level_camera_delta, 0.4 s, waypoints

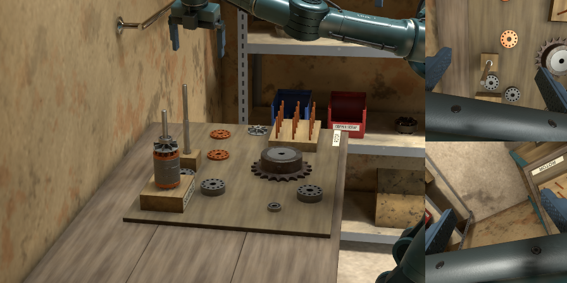R 472 385 1990, 0 100 0, -45 0 -89, 110. L -46 445 1716, 2 96 28, 93 8 -37, 110. Base. Camera 1579, -1 38 93, 100 2 0

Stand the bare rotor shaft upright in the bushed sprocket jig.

R500500500 L460531433501453490500 B499500500
